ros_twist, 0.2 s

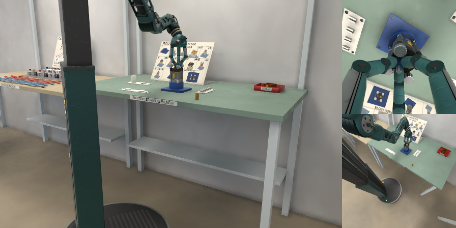R 464 317 1006, 0 0 -100, -55 83 0, 10, tips 0 -13 151, 11 6 150, -12 7 151. Base. Camera -227 -1204 1166, 38 89 -26, 92 -39 0

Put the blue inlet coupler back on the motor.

twist: {linear: {x: -0.003, y: -0.003, z: -0.022}, angular: {x: 0.00, y: 0.00, z: 0.00}}
gripper: {position: 0.000}
thumb: {thumb_x: 0.000, thumb_y: 0.000, thumb_z: 0.000}
index: {index_x: 0.000, index_y: 0.000, index_z: 0.000}
middle: {middle_x: 0.000, middle_y: 0.000, middle_z: 0.000}
cmd_vel: {linear: {x: 0.000, y: 0.000}, angular: {z: 0.00}}
